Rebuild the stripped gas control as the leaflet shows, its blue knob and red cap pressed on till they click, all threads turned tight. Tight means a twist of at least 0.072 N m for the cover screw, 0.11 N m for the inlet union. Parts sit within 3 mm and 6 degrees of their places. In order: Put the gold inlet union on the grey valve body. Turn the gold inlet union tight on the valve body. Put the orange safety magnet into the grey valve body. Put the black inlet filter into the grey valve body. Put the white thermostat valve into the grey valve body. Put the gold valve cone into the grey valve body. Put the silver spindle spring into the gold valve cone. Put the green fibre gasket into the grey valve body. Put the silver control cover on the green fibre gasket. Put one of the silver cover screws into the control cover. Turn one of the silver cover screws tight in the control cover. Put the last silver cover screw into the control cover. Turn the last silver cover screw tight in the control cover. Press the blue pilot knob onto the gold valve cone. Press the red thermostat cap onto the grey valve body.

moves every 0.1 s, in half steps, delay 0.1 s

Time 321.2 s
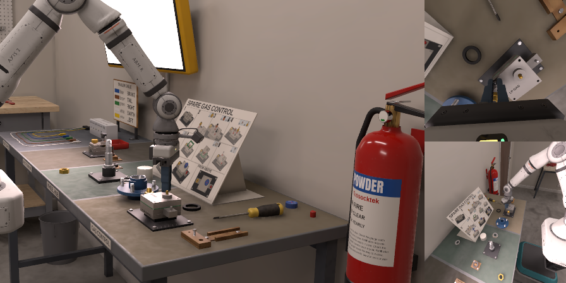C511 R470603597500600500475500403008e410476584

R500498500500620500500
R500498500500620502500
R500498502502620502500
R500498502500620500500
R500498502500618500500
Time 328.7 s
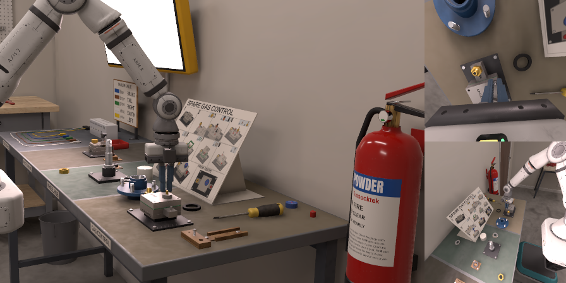C511 R470603597500600500598500519008e410476584

R500498498500620500500
R500498498500620500500
R500498498500618500500
R500498500500610500500
R500498500500570500500
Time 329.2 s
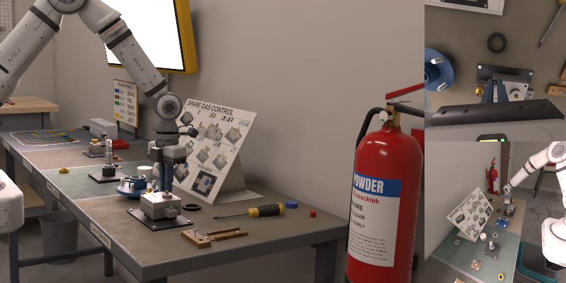C511 R470603597500600500561500421008e410476584

R500498500500526500500
hold
hold
R500498500500450500510
R500498500500402500507
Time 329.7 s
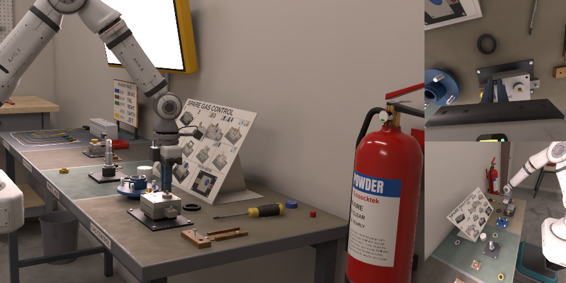C511 R470603597500600500547500412008e410476584

R500498500500384498500
R500500500500382498500
R498500500500382500500
R498500498500382500500
R500500498500382500500
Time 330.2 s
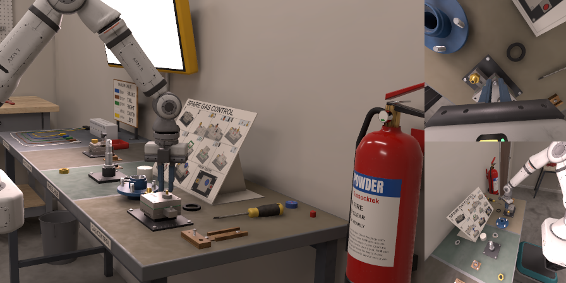C511 R470603597500600500600500500015e410475584

R500500500500382500500
R500500500500382500500
R500500500500382500500
R500500500498382500500
R500500500498382498500
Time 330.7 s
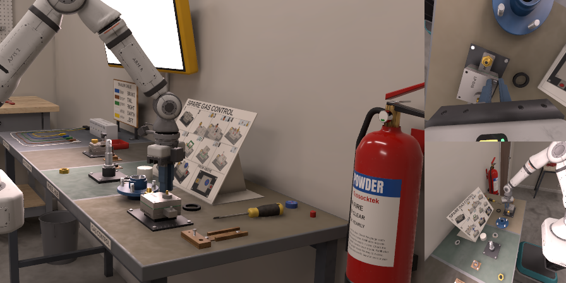C511 R470603597500600500544500590015e410476584

R500500500500382500500
R500498500500382500500
R500500500500382500500
R498500500500382500500
R500500500500382500500
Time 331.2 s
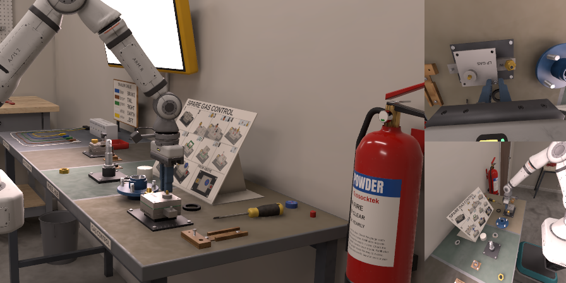C511 R470603597500600500440500580015e410476584

R500498500500382500500
R500500500500382498500
R500500500500382498500
R500500498500382500500
R500500500500382500486
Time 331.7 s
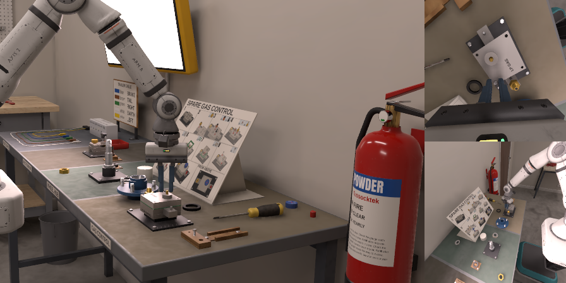C511 R470603597500600500402500481015e410476584

R500500500500382500500
R498498500500398498500
R500498500500476498500
R500498500500562500500
R500498500500602500500
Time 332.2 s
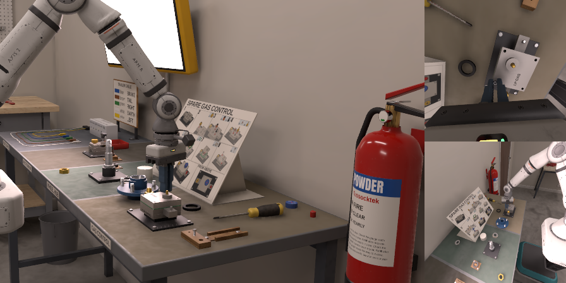C511 R470603597500600500431500427008e410476584

R500498500500610500500
R500498500500610500500
R500498500500610500500
R500498500500610500500
R500498500502610500500
